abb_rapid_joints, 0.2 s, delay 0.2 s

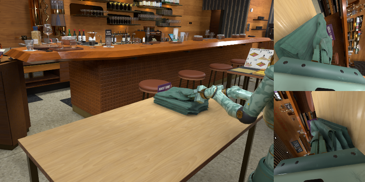R joints 9 -5 -8 92 -4 -27 103, 586 -153 102, 95 8 -29, -29 -3 -96, 2. L joints 23 -1 -30 84 -9 -44 101, 610 39 123, 90 -19 -38, 21 -58 79, 3. Torso joints 387. Base. Camera -169 1308 597, 69 -66 -30, -69 -72 3
T_ROB_R: MoveAbsJ [8.8,-5.2,-7.6,91.9,-4.2,-27.0,103.2], vmax, fine, tool0;
T_ROB_R: g_MoveTo 2.4;
T_ROB_L: MoveAbsJ [22.8,-1.1,-30.0,84.4,-9.5,-43.8,100.6], vmax, fine, tool0;
T_ROB_L: g_MoveTo 2.6;
Set_torso [386.7];
Set_base [0.0,0.0,0.0];

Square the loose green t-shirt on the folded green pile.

T_ROB_R: MoveAbsJ [8.7,-5.2,-7.6,92.0,-4.2,-27.1,103.3], vmax, fine, tool0;
T_ROB_R: g_MoveTo 0.0;
T_ROB_L: MoveAbsJ [17.8,-3.3,-25.3,84.7,-18.9,-37.2,112.6], vmax, fine, tool0;
T_ROB_L: g_MoveTo 1.8;
Set_base [0.1,0.0,0.0];
